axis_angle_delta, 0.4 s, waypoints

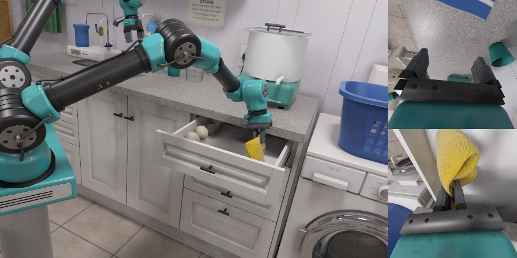R 807 -322 876, 13 -24 -96, -50 82 -27, 12. L 627 508 1122, 12 -21 -97, 86 51 -1, 92. Camera 11 -1024 1325, 52 76 -39, 84 -53 10

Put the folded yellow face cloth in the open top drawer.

right position: -4.1 6.8 -6.5; rotation: 0.92 0.38 -0.13 3.1; gripper: 0.7
left position: 0.0 0.0 0.0
